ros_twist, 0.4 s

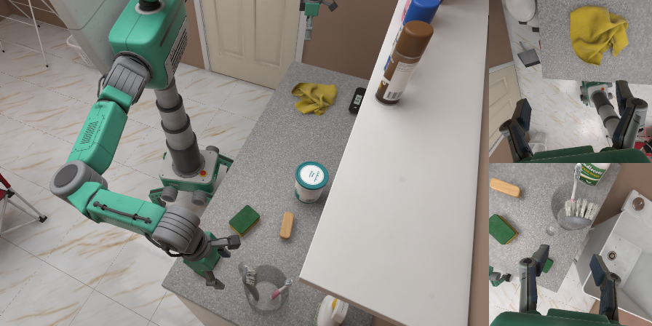R 428 -780 241, 35 -5 -94, 0 -100 5, 66. L 593 219 258, 0 0 -100, 0 -100 0, 116. Base. Camera 543 -991 1029, -11 56 -82, 99 16 -3

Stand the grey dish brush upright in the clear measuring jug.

right_twist: {linear: {x: -0.133, y: 0.011, z: 0.104}, angular: {x: 0.00, y: 0.01, z: -0.01}}
right_gripper: {position: 0.106}
left_twist: {linear: {x: 0.000, y: 0.000, z: 0.000}, angular: {x: 0.00, y: 0.00, z: 0.00}}
left_gripper: {position: 0.116}
cmd_vel: {linear: {x: 0.000, y: 0.000}, angular: {z: 0.000}}
